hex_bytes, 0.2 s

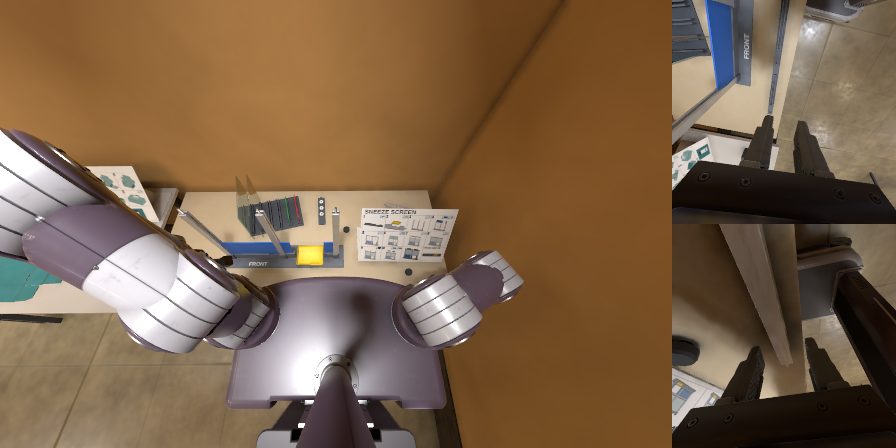R 339 1062 190, -50 86 -1, 0 -1 -100, 53. L -383 642 165, -22 98 3, 1 4 -100, 28. Base. Head 0 62. Camera 1833, 0 88 47, 100 0 0

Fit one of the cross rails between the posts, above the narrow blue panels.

7F97F986B800800800707800800800800800800B3B800800800800800
